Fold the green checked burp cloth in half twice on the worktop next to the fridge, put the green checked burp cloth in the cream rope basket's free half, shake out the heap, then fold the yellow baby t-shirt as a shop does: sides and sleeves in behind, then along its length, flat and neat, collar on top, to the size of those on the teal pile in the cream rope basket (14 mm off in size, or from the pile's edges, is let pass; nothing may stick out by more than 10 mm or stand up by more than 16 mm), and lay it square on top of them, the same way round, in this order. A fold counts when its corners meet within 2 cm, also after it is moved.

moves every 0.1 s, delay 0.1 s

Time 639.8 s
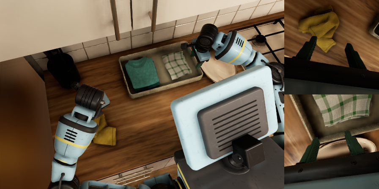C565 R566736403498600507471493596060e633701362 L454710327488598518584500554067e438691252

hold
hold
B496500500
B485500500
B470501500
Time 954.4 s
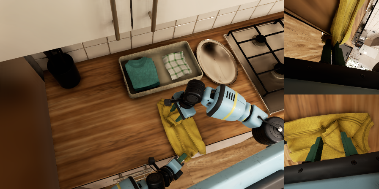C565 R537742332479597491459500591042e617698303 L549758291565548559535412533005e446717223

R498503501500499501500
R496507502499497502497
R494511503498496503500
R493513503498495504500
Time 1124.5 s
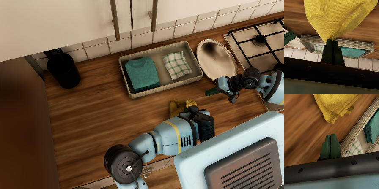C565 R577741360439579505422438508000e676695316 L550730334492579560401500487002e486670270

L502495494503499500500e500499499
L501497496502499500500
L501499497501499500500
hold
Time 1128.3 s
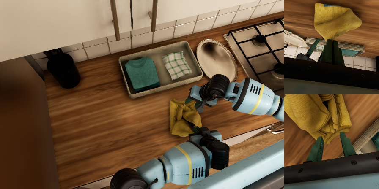C565 R555739346475597507408474529038e636683303 L557728313491577564401500485002e491670253

R491504500499503495500
R495502500
R499501500500500499500
R500500500
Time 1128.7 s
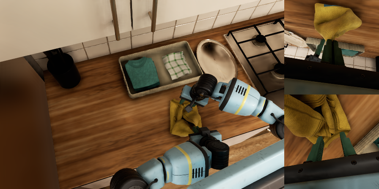C565 R551741346483598506407482533038e625685302 L557728313491577564401500485002e491670253

hold
R500500500500500500503
R500501501500497499500
R501503503500493499503
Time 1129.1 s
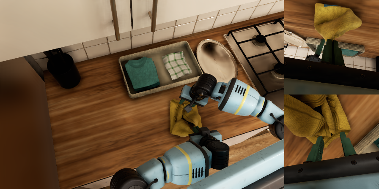C565 R551741346484599505407483533042e625685302 L557728313491577564401500485002e491670253

R501505504500489498500
R501507505500486497500
R501509505500485496500
R501510504499486496505
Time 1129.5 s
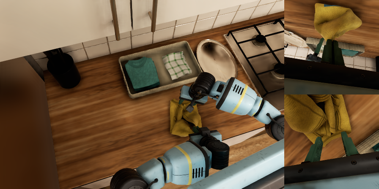C565 R551743348486599503403486518045e622688302 L557728314491577564401500485002e491670253

R501510503499486496500
R501511502500486497500
R501512501500490498500
R500512500500495499500
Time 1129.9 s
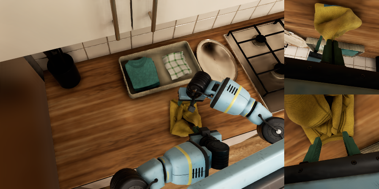C565 R551748349492600500400492496050e617693302 L557728314491577564401500485002e491670253

R500513500
R500512500
R501509500
R500506500
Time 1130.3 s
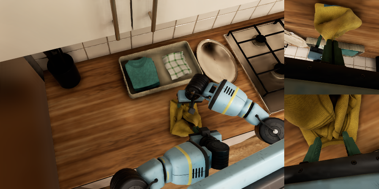C565 R551753349493600499401493492050e617696302 L557728314491577564401500485002e491670253

R500503500
hold
hold
R500500500500500500492
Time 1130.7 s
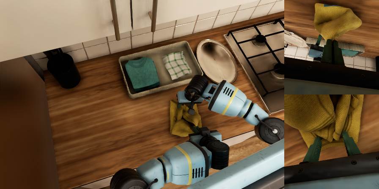C565 R551755349493600499401493492050e617696303 L557728313491577564401500485002e491670253

hold
R500500500500500500497
hold
R500500500500500500493
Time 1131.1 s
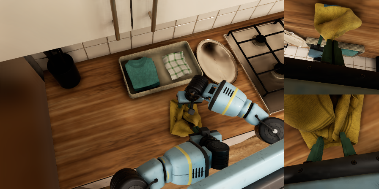C565 R552755349493600500401493492038e617696303 L557728314491577564401500485002e491670253

hold
hold
hold
R500500500500500500492
hold
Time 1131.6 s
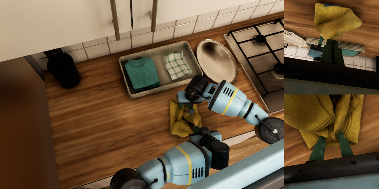C565 R552755349493600500401493492031e617696303 L557728313491577564401500485002e491670253

hold
hold
R500500500500500500492
hold
hold
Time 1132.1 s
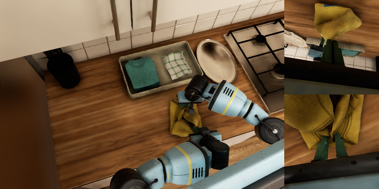C565 R552755349493600500401493492015e617696303 L557728313491577564401500485002e491670253

hold
R500500500500500500493
hold
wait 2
R500500500500500500497
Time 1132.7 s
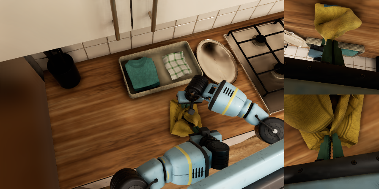C565 R552755349493600500401493492007e617696303 L557728313491577564401500485002e491670253

hold
R500500500500500500497
hold
hold
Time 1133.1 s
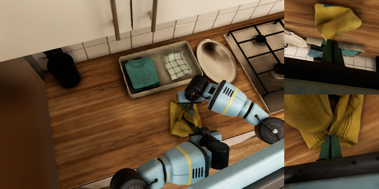C565 R552755349493600499401493492003e617696303 L557728313491577564401500485002e491670253

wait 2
R500498500
R500496499
R500494498
R501492498
R501491498
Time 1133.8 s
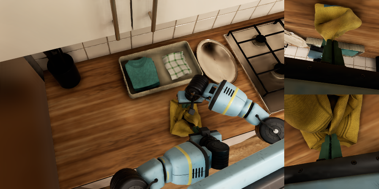C565 R552753349493600500401493492003e617695302 L557728314491577564401500485002e491670253

R500491498
R500491498
R501492499
R501493499
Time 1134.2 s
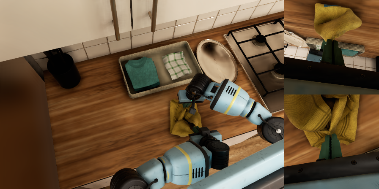C565 R552749348493600500401493492003e618693302 L557728314491577564401500485002e491670253

R501493499
R500495499
R500496499
hold
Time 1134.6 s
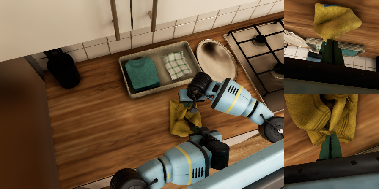C565 R552747347493600500401493492003e619692302 L557728313491577564401500485002e491670253

hold
hold
hold
R500495497500501503500e506492501 L499501497500500499500
R500489495500502506500 L499502493499501497500
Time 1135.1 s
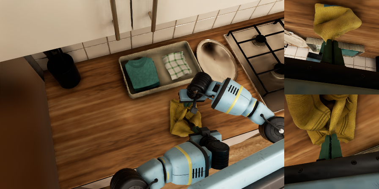C565 R552746347493600500401493492003e619691302 L557728314491577564401500485002e491670253

R502482492500503508500 L499503490499501496500
R502480488499503510500 L498504487498501496500
R502480487499503511500 L498506487498501495500
R501481486499504512500 L498507487498501495500
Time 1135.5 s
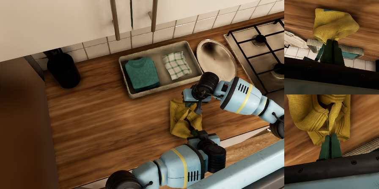C565 R553739344481598500402481496003e629685303 L557729309496578562401505486002e487671251

R501483485499504512500 L498508487498501495500
R502486484499503511500 L499508486498501495500
R502489482500503510500 L499509486498501495500
R502491481500502510500 L499510486498501495500
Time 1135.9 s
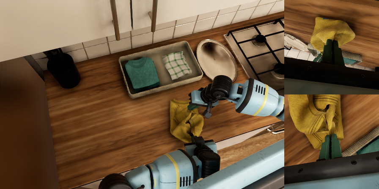C565 R553733338467594500406467501003e642681303 L556732304502580560401512488002e481674249

R502492479500501509500 L499513486497501496500e491505497
R502493478500501509500 L500514486496501496500
R502494478500501509500 L500515486496501496500
R502495477500501508500 L499516486497501496500
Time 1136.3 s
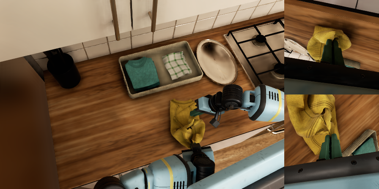C565 R554728328452588502412452503003e654680302 L556737297509582557402518489002e477676248

R502496478500501508500 L500515487497501496500
R502498478500501508500 L500514488497501496500
R502501479500500508500 L500514489497501496500
R502504480500500507500 L500514490497501497500
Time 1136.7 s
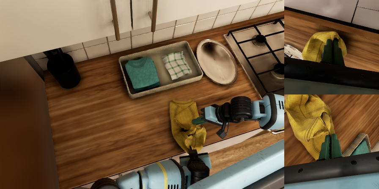C565 R555727318441581503419441504003e663679300 L555744292515584553403524489002e473681247

R501508480500500507500 L500513491497501497500e495508499
R501510481501500507500e512500496 L500513491497501497500e495506498
R502511482500500506500e510499496 L500512492497501497500
R502511485500500505500e507502498 L500510493497501497500
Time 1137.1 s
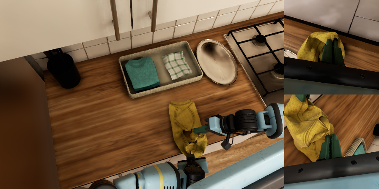C565 R556730309433574504426433504002e669680298 L555750287519585549404528490002e470685247

R500510489500500504500e505501499 L500508495
R500507493500500503500e503500499 L500505497499500499500
Re502501500 L500503499499500499500
R500500499
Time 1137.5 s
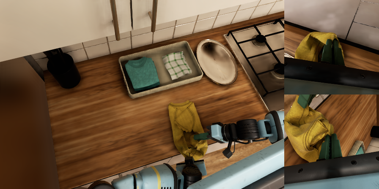C565 R556734304429570504430428504002e672680297 L555754285522586546405530490002e469688247

L500500500
hold
hold
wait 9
L500500500500500500510
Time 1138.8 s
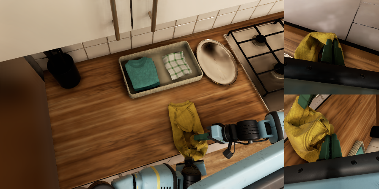C565 R556734304428570504430428504002e672680297 L555754285523586545405531490002e469688247

hold
hold
hold
L500500500500500500510
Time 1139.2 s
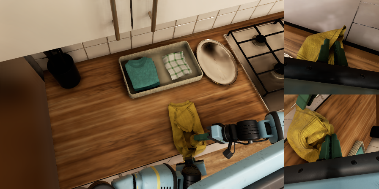C565 R556734304428570504430428504002e672680297 L555754285523586545405530490012e469688247

hold
L500500500500500500506
hold
hold
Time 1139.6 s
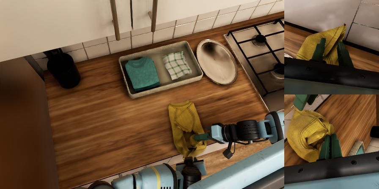C565 R556734304428570504430428504002e672680297 L555754285523586545405530490028e469688247

hold
hold
L498496496500500499500
L494490490500501497500
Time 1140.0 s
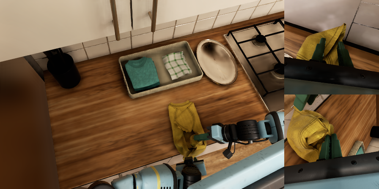C565 R557734304428570504430428504002e672680297 L555754285523586545405531490028e469688247

L488484488500501496500
L484480488500500495494
L479478495500500495500
L475477504502500496496
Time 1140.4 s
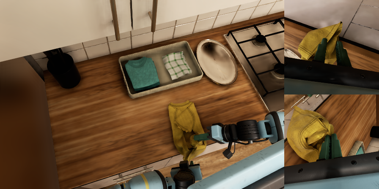C565 R556734304428570504430428504002e672680297 L550746280529584545408537490022e461687238

L472479512503499497500e481501468
L472480518504499498496
L476484522504499498500
L482490525503498498496
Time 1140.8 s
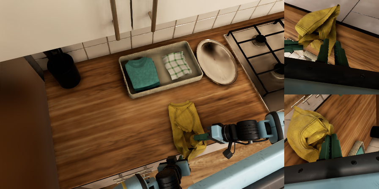C565 R556734304428570504430428504002e672680297 L538737286532581550409541491014e452688224

L488496528503498499500
L493499531503499500500e504501509
L497501533503499500500e507499514
L499502535503498500496e509501518
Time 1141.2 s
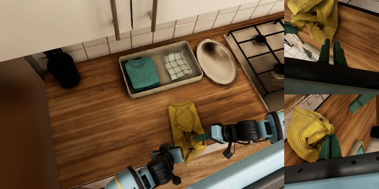C565 R556734304428570504430428504002e672680297 L533735297532578553410543491010e451690224

L501504537503498500500e511502521
L503504538504498500497
L504503536504498501500
L505504534503499501500
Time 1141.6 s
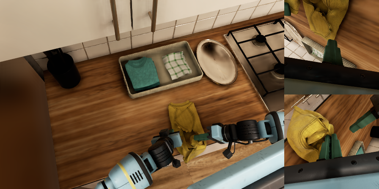C565 R556734304428570504430428504002e672680297 L534737315530575558410543491000e456691233

L508505533
L511506533501499501500e520500524
L515506534
L519507533500500501500
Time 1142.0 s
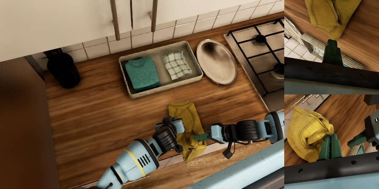C565 R556734304428570504430428504002e672680297 L538739330529575560410542491000e464692243

L520509531
L519510530500500501500
L516513525
L514514519500500501500
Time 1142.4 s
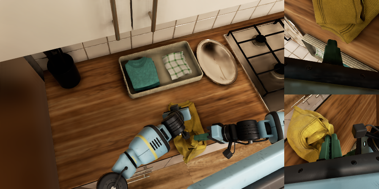C565 R556734304428570504430428504002e672680297 L546743343528575559409541491000e475695255

L509518512
L505521508e508508507
L502521504
L501516502
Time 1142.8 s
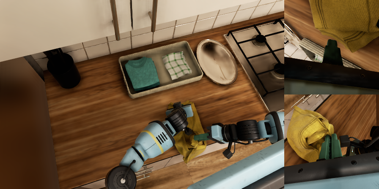C565 R556734304428570504430428504002e672680297 L550751349527576559409540491000e482699260

L501510500
hold
hold
hold
hold
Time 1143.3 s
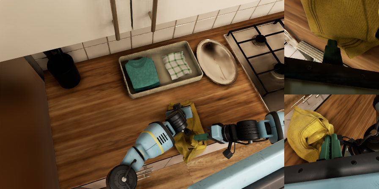C565 R556734304428570504430428504002e672680297 L550755349527576559409540491000e482702261

L500501500
hold
L500502500
L500502500
L500502500
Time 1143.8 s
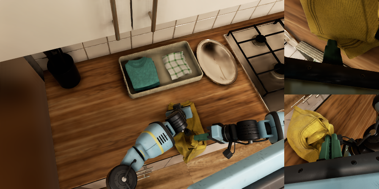C565 R556734304428570504430428504002e672680297 L550755349527576559409540491000e482702261

L500502500
L500502500
L500502500
hold
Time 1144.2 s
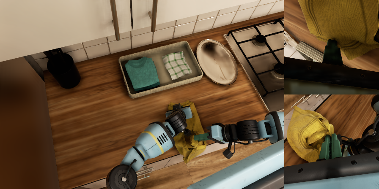C565 R556734304428570504430428504002e672680297 L550756349527576559409540491000e482702261

L500502500
L500502500
L500502500
L500502500
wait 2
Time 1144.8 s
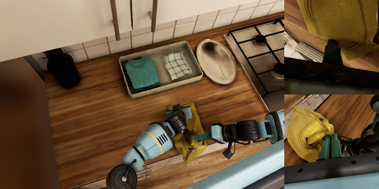C565 R556734304428570504430428504002e672680297 L550757349527575560409540491000e482703261

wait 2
R500502499 L498502502
R500504498 L496502504
R499506496 L495502506
R499507496500500499500 L494503508
R499507496 L493503508
